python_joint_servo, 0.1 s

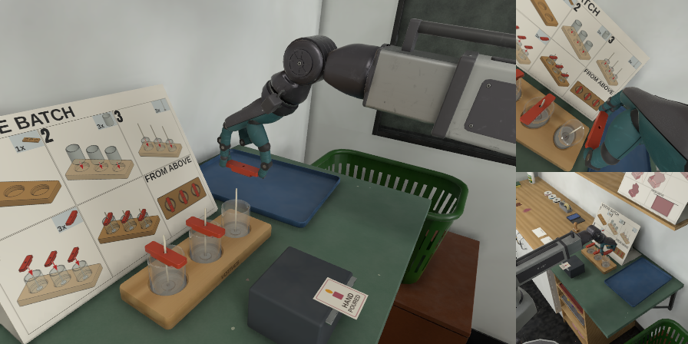R joints 21 95 73 -1 -58 1, 670 -230 155, -1 -1 -100, 92 -38 0, 69, tips 15 5 122, 24 88 123, 6 88 123, -8 28 64, -17 31 56. Torso joints 709. Camera 544 349 426, 15 -89 -43, -98 -19 5
arm.servo_j([0.373, 1.656, 0.073, -0.020, -1.015, 0.022])
arm.gripper.move(0.069)
arm.move_thumb(0.015, 0.005, 0.122)
arm.move_index(0.024, 0.088, 0.123)
arm.move_middle(0.006, 0.088, 0.123)
arm.move_ring(-0.008, 0.028, 0.064)
arm.move_little(-0.017, 0.031, 0.056)
torso.move(0.709)

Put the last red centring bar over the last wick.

arm.servo_j([0.358, 1.660, 0.073, -0.023, -1.020, 0.037])
arm.gripper.move(0.054)
arm.move_thumb(0.016, 0.022, 0.121)
arm.move_index(0.023, 0.079, 0.124)
arm.move_middle(0.006, 0.079, 0.122)
arm.move_ring(-0.008, 0.029, 0.063)
